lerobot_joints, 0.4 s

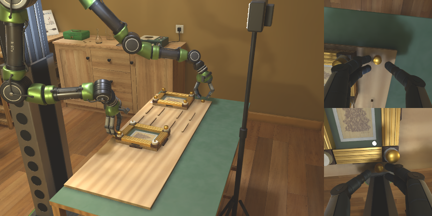R joints -19 -18 111 37 -77 111, 338 -66 870, 0 0 -100, -10 -99 0, 28, tips 0 -23 146, 12 23 147, -12 22 147. L joints 22 32 48 24 -47 141, 674 427 869, 0 0 -100, 99 -10 0, 28, tips 0 23 146, 12 -22 147, -12 -22 147. Torso joints 741. Camera 888 -1212 1572, -25 87 -43, 96 27 -1
{"right_j1.pos": -18.8, "right_j2.pos": -18.2, "right_j3.pos": 111.0, "right_j4.pos": 36.8, "right_j5.pos": -76.6, "right_j6.pos": 111.0, "right_grip.pos": 22, "right_thumb_x.pos": 0.0, "right_thumb_y.pos": -22.9, "right_thumb_z.pos": 145.5, "right_index_x.pos": 11.5, "right_index_y.pos": 22.6, "right_index_z.pos": 146.9, "right_middle_x.pos": -11.5, "right_middle_y.pos": 21.7, "right_middle_z.pos": 146.8, "left_j1.pos": 22.2, "left_j2.pos": 32.4, "left_j3.pos": 48.4, "left_j4.pos": 24.2, "left_j5.pos": -46.9, "left_j6.pos": 140.8, "left_grip.pos": 22, "left_thumb_x.pos": 0.0, "left_thumb_y.pos": 23.2, "left_thumb_z.pos": 145.8, "left_index_x.pos": 11.5, "left_index_y.pos": -22.4, "left_index_z.pos": 146.6, "left_middle_x.pos": -11.5, "left_middle_y.pos": -21.5, "left_middle_z.pos": 146.7, "t1.pos": 740.7}

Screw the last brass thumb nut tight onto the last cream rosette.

{"right_j1.pos": -18.8, "right_j2.pos": -18.0, "right_j3.pos": 107.6, "right_j4.pos": 37.3, "right_j5.pos": -74.1, "right_j6.pos": 109.1, "right_grip.pos": 13, "right_thumb_x.pos": 0.0, "right_thumb_y.pos": -17.9, "right_thumb_z.pos": 145.5, "right_index_x.pos": 11.5, "right_index_y.pos": 15.7, "right_index_z.pos": 146.9, "right_middle_x.pos": -11.5, "right_middle_y.pos": 16.7, "right_middle_z.pos": 146.8, "left_j1.pos": 22.1, "left_j2.pos": 34.3, "left_j3.pos": 41.5, "left_j4.pos": 26.3, "left_j5.pos": -42.4, "left_j6.pos": 137.8, "left_grip.pos": 13, "left_thumb_x.pos": 0.0, "left_thumb_y.pos": 16.3, "left_thumb_z.pos": 145.8, "left_index_x.pos": 11.5, "left_index_y.pos": -17.4, "left_index_z.pos": 146.6, "left_middle_x.pos": -11.5, "left_middle_y.pos": -16.5, "left_middle_z.pos": 146.7, "t1.pos": 740.7}
